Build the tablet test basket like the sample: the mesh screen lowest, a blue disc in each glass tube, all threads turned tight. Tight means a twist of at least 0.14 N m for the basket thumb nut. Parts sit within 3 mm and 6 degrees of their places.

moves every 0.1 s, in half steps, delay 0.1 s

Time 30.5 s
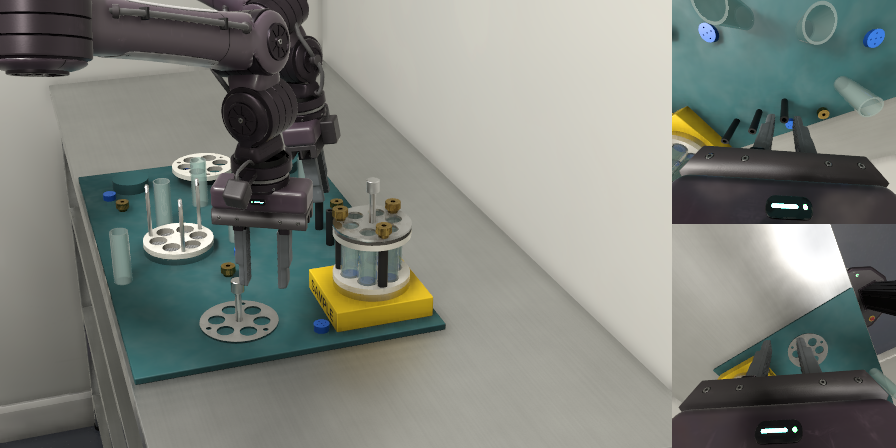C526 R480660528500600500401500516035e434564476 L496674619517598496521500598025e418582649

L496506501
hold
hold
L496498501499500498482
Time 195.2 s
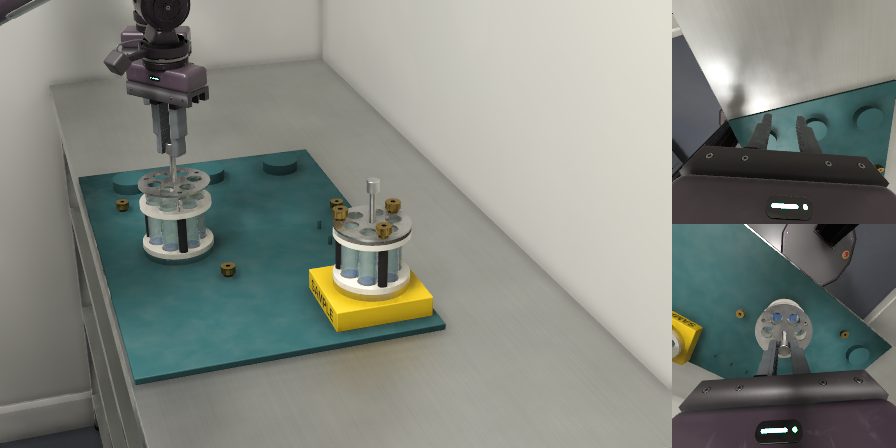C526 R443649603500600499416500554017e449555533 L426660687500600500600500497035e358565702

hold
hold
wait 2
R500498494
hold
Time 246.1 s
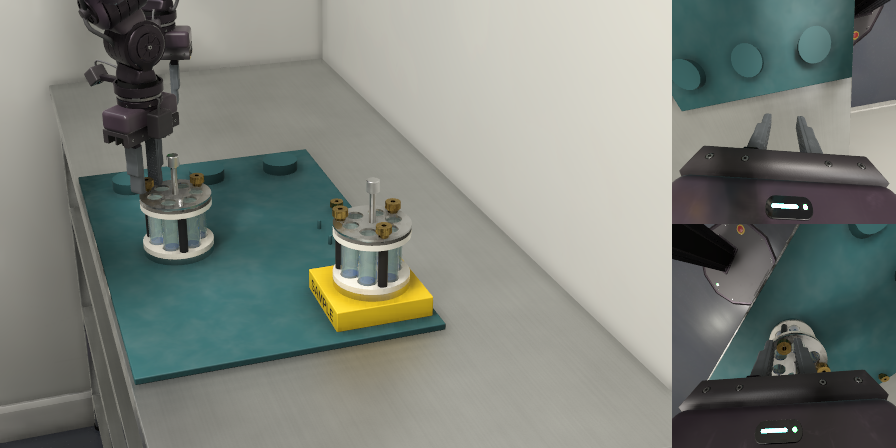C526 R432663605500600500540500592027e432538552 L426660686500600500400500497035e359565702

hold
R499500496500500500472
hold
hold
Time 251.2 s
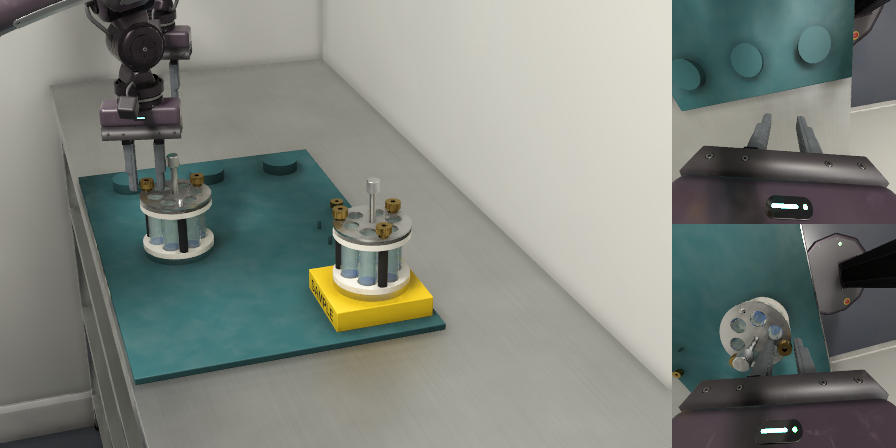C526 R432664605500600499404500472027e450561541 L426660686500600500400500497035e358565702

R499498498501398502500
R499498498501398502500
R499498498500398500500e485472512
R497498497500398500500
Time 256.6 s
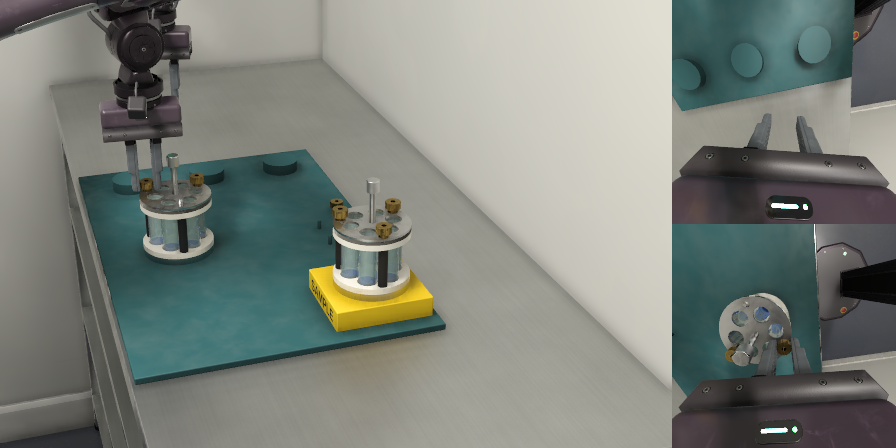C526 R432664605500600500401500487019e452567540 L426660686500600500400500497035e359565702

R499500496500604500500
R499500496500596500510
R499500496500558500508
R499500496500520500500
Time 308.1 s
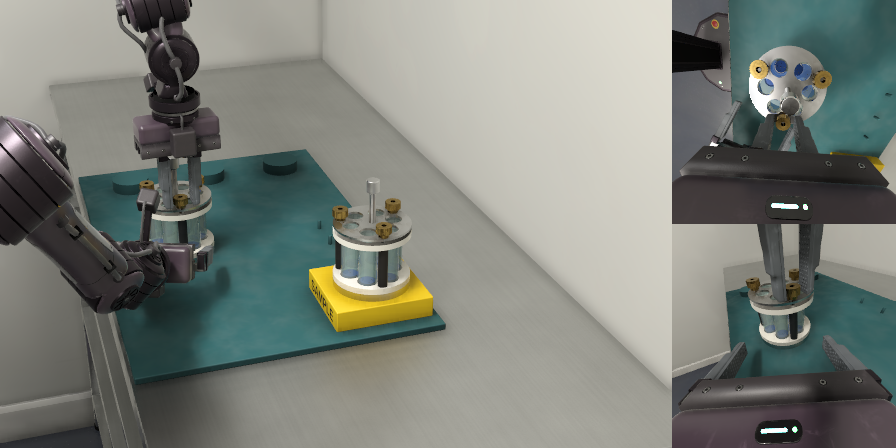C526 R442678583505534594600500494110e426599466 L447664591500600500584500555027e415568653

L498498501500396500500e500498496
L498498501500402500500e501504497
L496498501500438500500
L496500501500478500500
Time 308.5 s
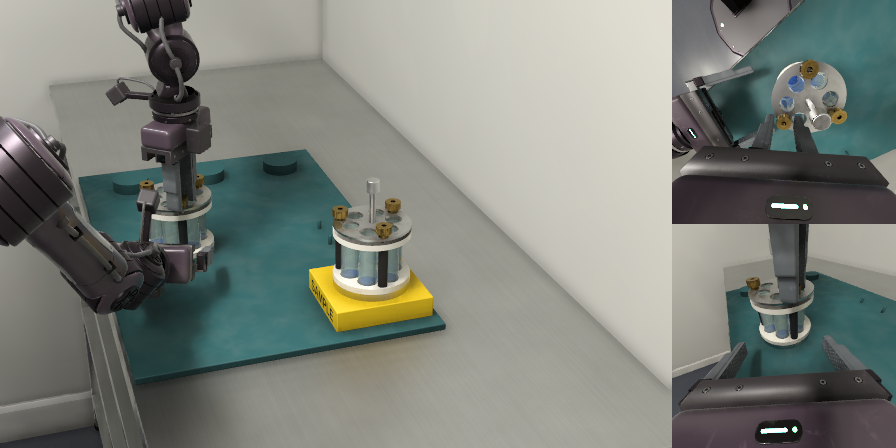C526 R442678583505534594600500494110e426599466 L447664591500600500535500594027e415568653

hold
L496500501500500500472
hold
hold
hold
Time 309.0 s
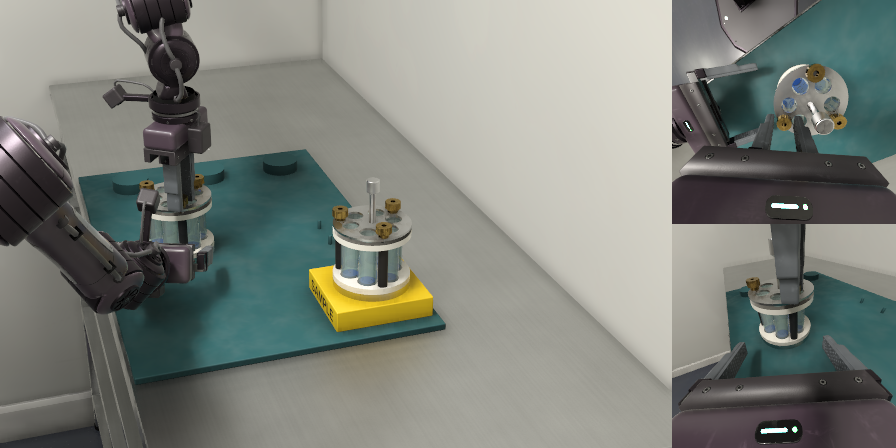C526 R442678583505534594600500494110e426599466 L447664591500600500531500595024e415569653

hold
hold
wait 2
L498498501500546500500
L498498501500590500500e498474488
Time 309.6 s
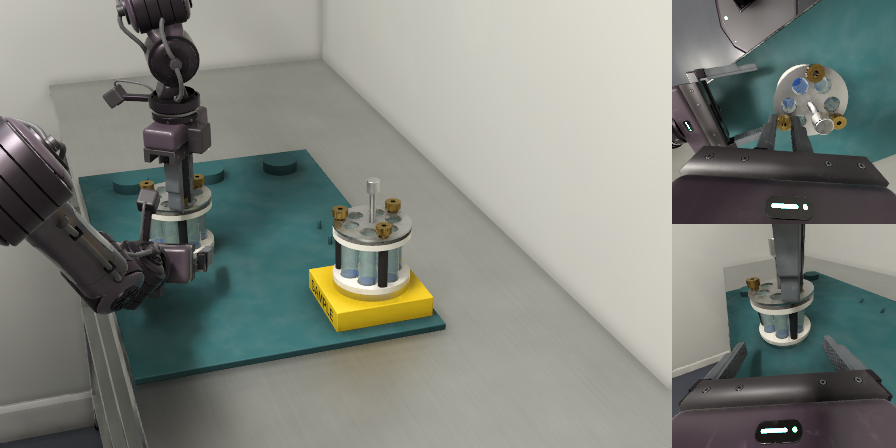C526 R442678583505534594600500494110e426599466 L447664591500600500535500594019e415569653

L498498501500604500500
L499498503500606500500e494468485
L499498503500606500500
L499498503500606500500
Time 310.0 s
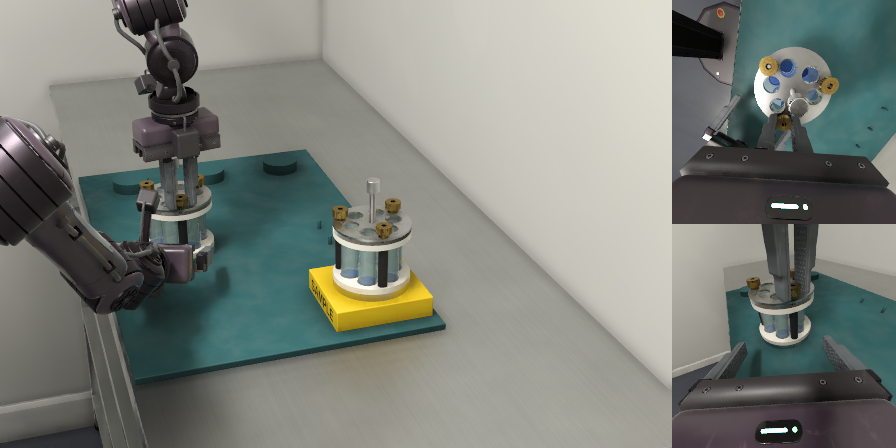C526 R441678583505534594600500494110e426599466 L446664591500600500595500531019e414561649

L499498503500606500500e493468481
L499498503500604500500
L499498503500604500500
L499498503500606500500e491468476
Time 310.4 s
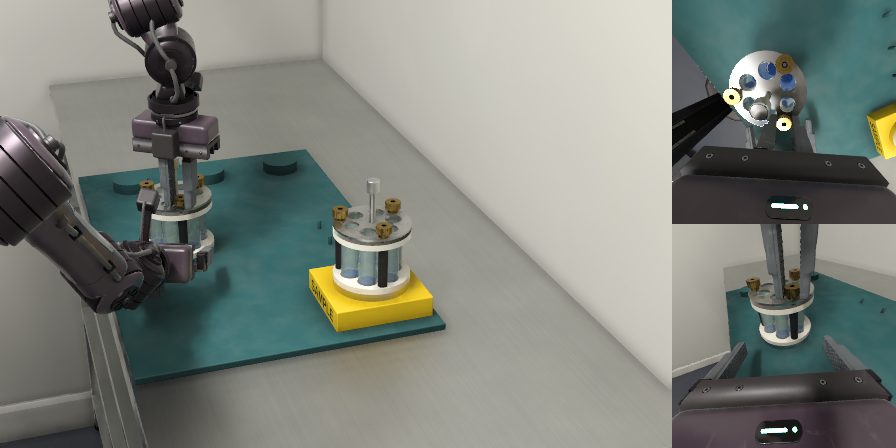C526 R442678583505534594600500494110e426599466 L446664591500600500593500463019e412556646

L501498502500606500500
L501498502500606500500
L501498502499606498500e489470470
L501498502499606498500e491478476
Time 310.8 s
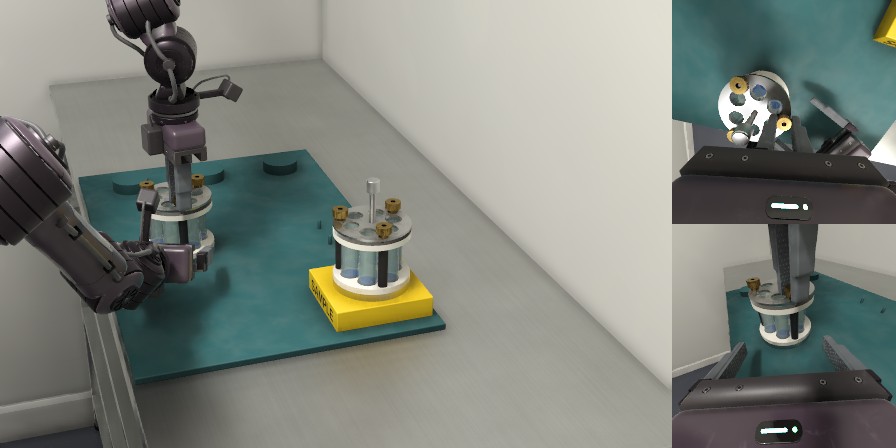C526 R442678583505534594600500494110e426599466 L446664591500600500527500404019e410548640

L501498502499604498500e498494488
L501498502499604498500e501500497
L501498502499606498500e501502497
L500498500499606498500e501502497
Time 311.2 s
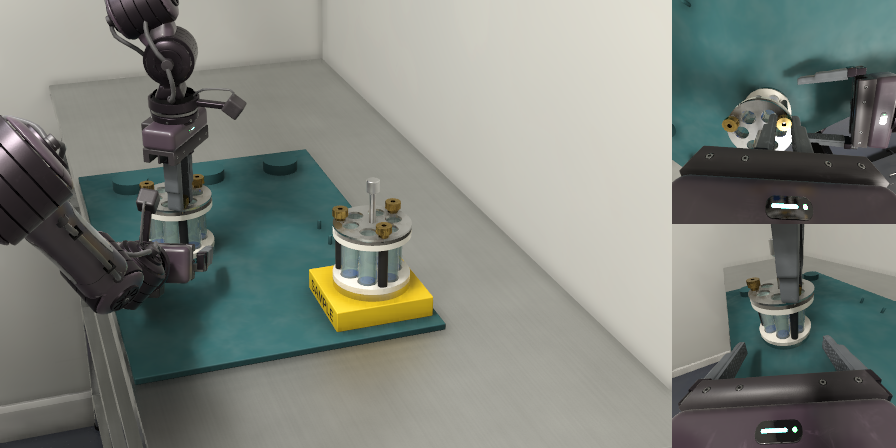C526 R442678583505534594600500494110e426599467 L446664591500600500450500413019e409546638

L500500500499606498500e502502499
L500500500500606500500e503506501
L500500500500606500500e501502497
L498498501498606501500e500500496
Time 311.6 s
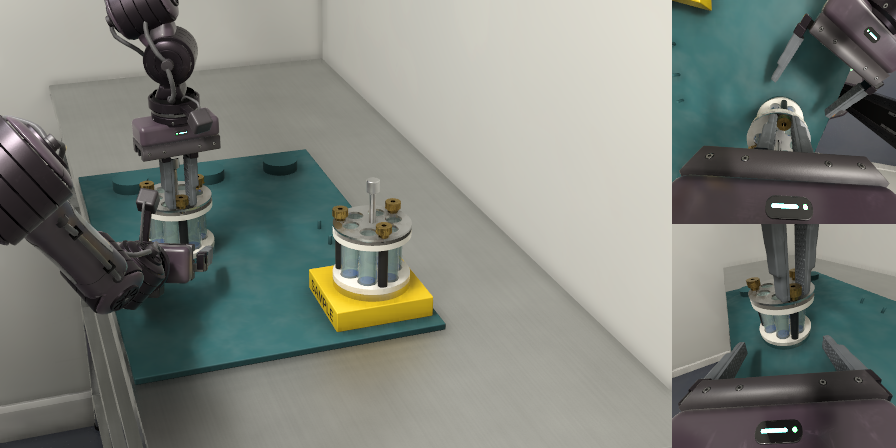C526 R441678583505535594600500494110e426599466 L446664591500600501406500466019e409546638

L497498499498606501500e503504501
L497500499498606501500e503508503
L497500499498606501500e501502497
L497500499500606500500e501502497
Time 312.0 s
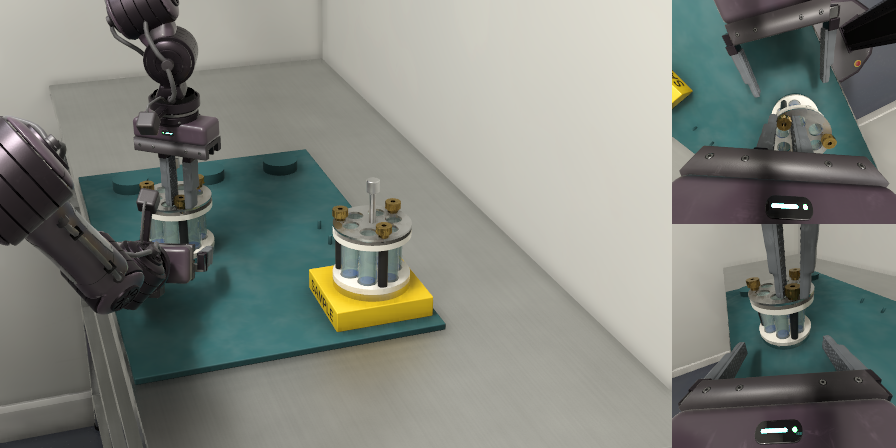C526 R442678583505535594600500494110e426599466 L447664591500600500410500545019e409546639

L496500500500606500500
L496500500500598500510
L496498500500562500508
hold
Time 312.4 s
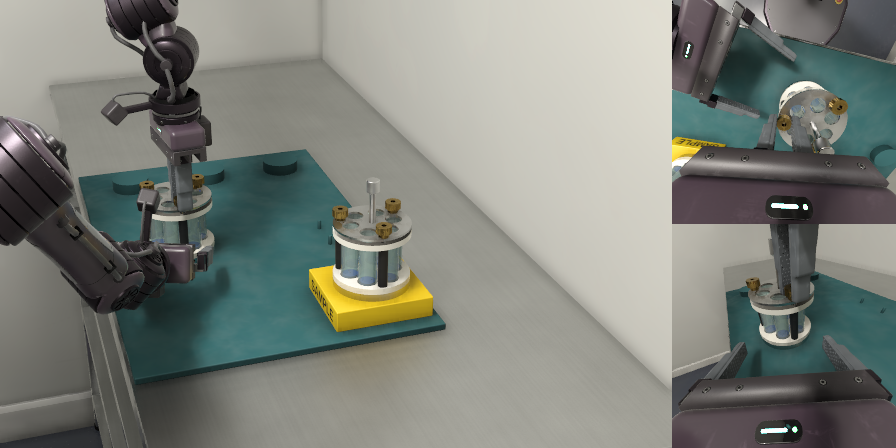C526 R442678583505534594600500494110e426599466 L447664591500600500463500593019e408544636

hold
hold
hold
hold
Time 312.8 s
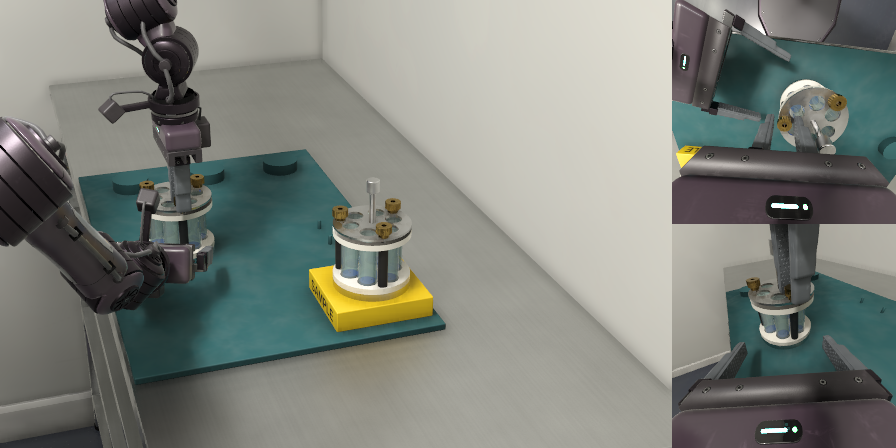C526 R442678583505534594600500494110e426599466 L447664591500600500467500594027e407543635

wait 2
R499502509 L497500503500458500500
R501508519 L497500503500414500500
R502512533 L498500501500398500500
R502514546 L499498503500398500500
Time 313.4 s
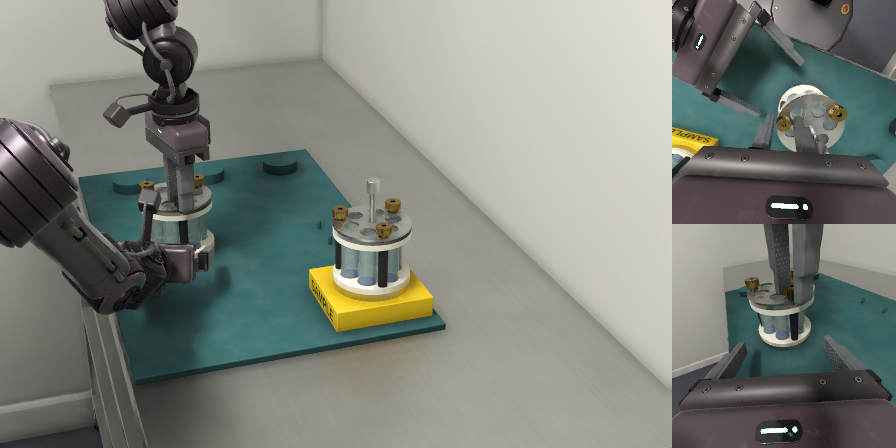C526 R442679585505534594600500494110e428600468 L446664591500600500439500579027e409546638

R502514551 L498498501500398500500
R500510551 L498498501499398498500
R500506547 L496498500499398498500
R500500540 L496498501500398500500
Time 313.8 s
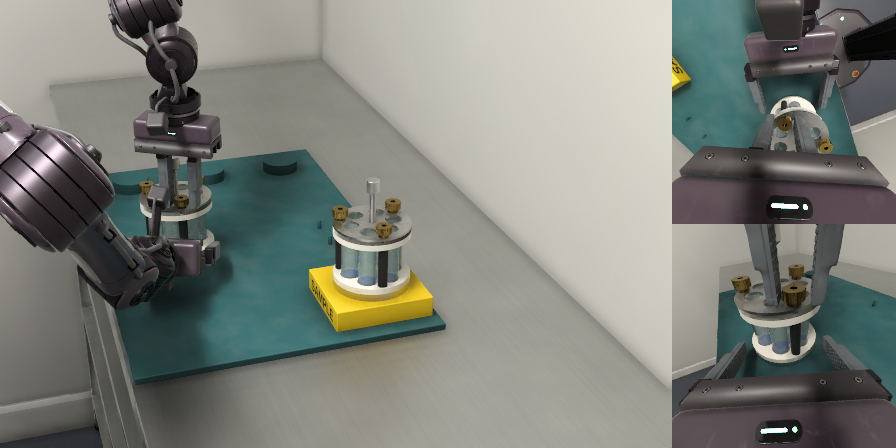C526 R443682597505534594600501494110e435607477 L447664591500600500400500504027e412554645

R498498530 L498500501500396500500
R498498522 L497500499500396500500
R499498513 L498498501500398500500
R498498505499500498485 L496498501500398500500
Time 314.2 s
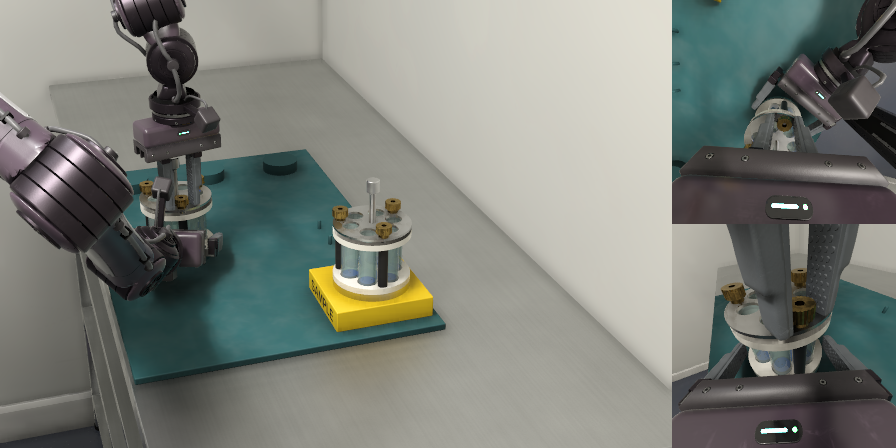C526 R443682603505534594600501494110e437609481 L447664591500600500427500432027e414561650

R498500501 L496500501500398500500e506526511
L496500501500398500500
L498498501500396500500
L498498501500396500500e503518503
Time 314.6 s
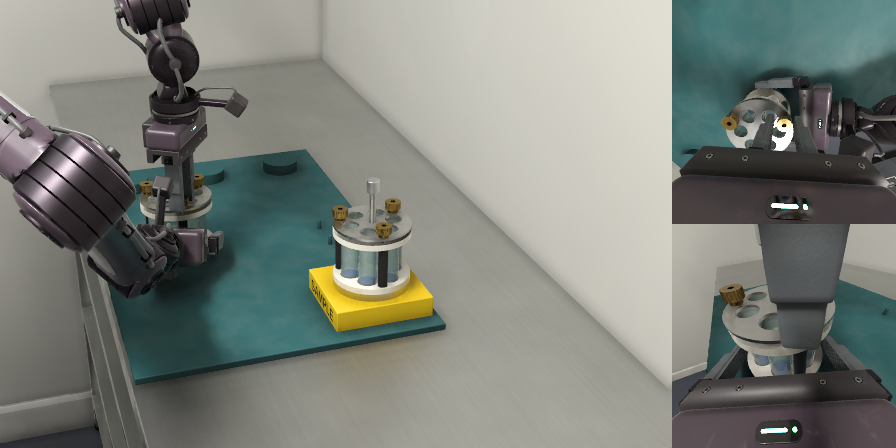C526 R443682603506535594600500494106e437608481 L447664591500600500486500401027e414566652

L496498501500398500500e501502497
L496498501502398499500e502504495
L498500501500396500500e501502497
L498500501500398500500e501502497
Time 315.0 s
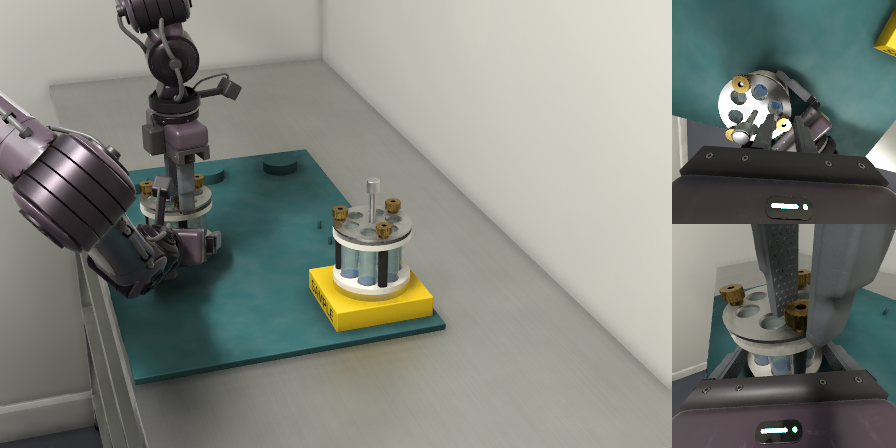C526 R443682603506535594600500494103e437608481 L447664591500600500560500420027e415568653

L497498503500398500500e500498496
L496498501500396500500e501502497
L498498501500398500500e501500497
L498498501500398500500e501502497
